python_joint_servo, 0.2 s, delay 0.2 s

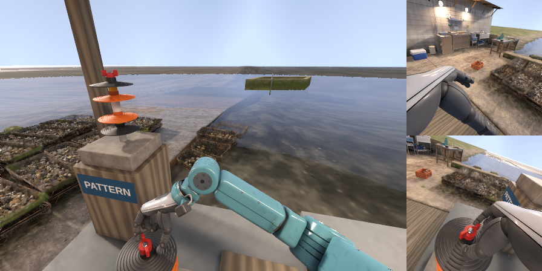R joints 58 20 -49 100 70 -77 20, 440 22 334, -31 26 -91, 65 76 0, 32, tips 15 18 124, 15 86 125, 7 44 74. L joints -3 146 18 131 -87 95 11, 379 423 550, 60 39 -70, 55 -83 0, 96, tips 15 12 123, 21 -106 124, 4 -106 125. Torso joints 378. Base. Head -16 23. Camera 135 -25 739, 89 -25 -39, -27 -96 0
right.servo_j([1.019, 0.348, -0.860, 1.751, 1.219, -1.341, 0.353])
right.gripper.move(0.032)
right.move_thumb(0.015, 0.018, 0.124)
right.move_index(0.015, 0.086, 0.125)
right.move_middle(0.007, 0.044, 0.074)
left.servo_j([-0.054, 2.543, 0.319, 2.280, -1.516, 1.658, 0.185])
left.gripper.move(0.096)
left.move_thumb(0.015, 0.012, 0.123)
left.move_index(0.021, -0.106, 0.124)
left.move_middle(0.004, -0.106, 0.125)
torso.move(0.378)
base.move(0.000, 0.000, 0.000)
head.move(-0.278, 0.399)

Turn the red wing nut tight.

right.servo_j([1.024, 0.325, -0.869, 1.720, 1.225, -1.336, 0.324])
right.gripper.move(0.024)
right.move_thumb(0.016, 0.025, 0.123)
right.move_index(0.016, 0.077, 0.125)
right.move_middle(0.007, 0.044, 0.073)
head.move(-0.276, 0.400)
